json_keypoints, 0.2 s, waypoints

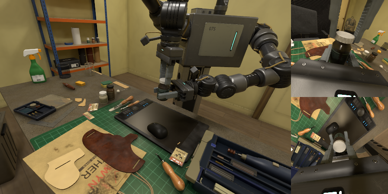R 430 -355 980, 0 0 -100, -97 -22 0, 38. L 433 -373 923, 19 -98 -9, -98 -19 0, 44. Camera 916 -478 1167, -87 9 -47, 8 100 5
{"right": {"points": [430.5, -354.7, 1100.4, 458.5, -348.8, 980.3, 401.6, -361.8, 980.6]}, "left": {"points": [410.3, -255.5, 933.6, 401.4, -378.9, 923.2, 464.4, -366.8, 923.0]}}

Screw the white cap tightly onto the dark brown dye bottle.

{"right": {"points": [430.5, -354.3, 1101.2, 439.7, -356.2, 981.2, 420.0, -353.2, 981.3]}, "left": {"points": [410.0, -255.4, 933.8, 406.6, -378.0, 923.7, 460.0, -367.4, 923.4]}}
